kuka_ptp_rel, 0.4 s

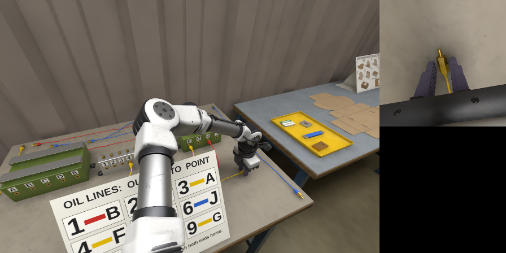R joints 8 107 118 91 -107 -57 -2, 610 -431 16, 1 -11 -99, -100 -1 0, 23. Torso joints 676. Base. Camera 250 -32 631, 74 -30 -61, -37 -93 0

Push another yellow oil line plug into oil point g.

PTP_REL {A1 -0.33, A2 -0.19, A3 -0.11, A4 0.23, A5 0.13, A6 0.42, A7 0.04}
GRIP(0.0)
